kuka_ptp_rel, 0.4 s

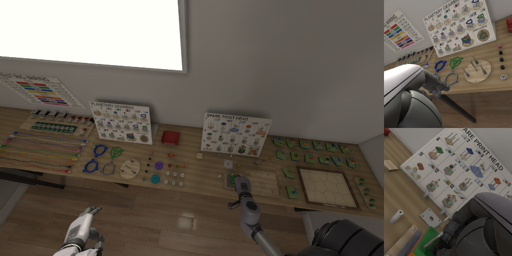R joints -41 3 97 -67 -29 83, 237 -339 90, 15 -22 -96, 86 -45 24, 5, tips 15 36 124, 21 58 125, 5 56 125, -12 43 56, -28 40 51. L joints -19 19 133 11 -76 14, 369 320 271, 0 0 -100, -100 0 0, 96, tips 15 12 123, 26 -105 124, 5 -106 125, -16 -106 122, -40 -102 103. Torso joints 762. Base. Head -28 58. Camera 221 -32 961, 47 -25 -85, -47 -88 0

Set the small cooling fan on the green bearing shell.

R: PTP_REL {A1 0.06, A2 0.50, A3 -1.50, A4 -3.11, A5 0.50, A6 3.84}
R: GRIP(0.0)
